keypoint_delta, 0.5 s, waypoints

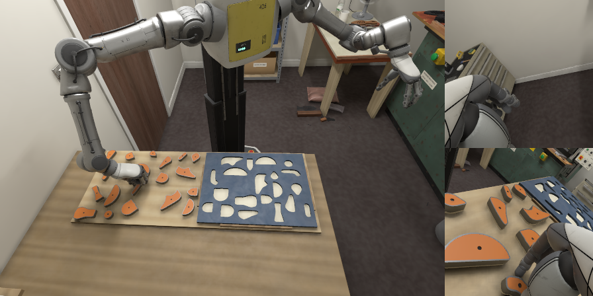R -402 828 540, 0 100 0, 98 0 19, 16, tips 15 27 134, 16 73 135, 7 47 80, -11 44 71. L 621 575 733, 0 100 0, -51 0 86, 104, tips 9 10 133, 25 -112 135, 6 -113 135, -11 -113 131. Base. Camera 1737, -4 75 65, 100 6 0

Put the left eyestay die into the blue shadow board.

R499501498506500501497500500t500500500i500501500m500500500r501499500 L499499499500500499500500499 B500500500
